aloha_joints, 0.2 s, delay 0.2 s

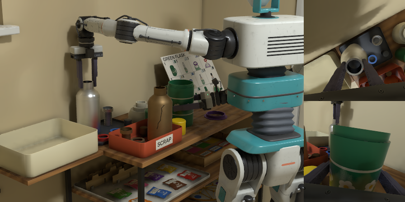R joints 43 19 -87 87 -63 -10 -70, 470 174 94, 44 88 -18, 89 -45 0, 123. L joints 110 64 -116 56 101 -88 -3, 487 587 224, 0 0 -100, 13 -99 0, 51. Torso joints 397. Base. Camera -1477 1136 725, 88 -38 -27, -40 -92 0
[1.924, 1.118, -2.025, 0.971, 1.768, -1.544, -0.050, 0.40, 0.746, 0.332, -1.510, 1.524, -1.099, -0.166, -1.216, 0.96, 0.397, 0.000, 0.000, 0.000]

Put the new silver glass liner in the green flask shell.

[1.958, 1.123, -2.013, 0.984, 1.752, -1.584, -0.048, 0.32, 0.747, 0.334, -1.512, 1.528, -1.098, -0.168, -1.216, 0.88, 0.397, 0.000, 0.000, 0.000]
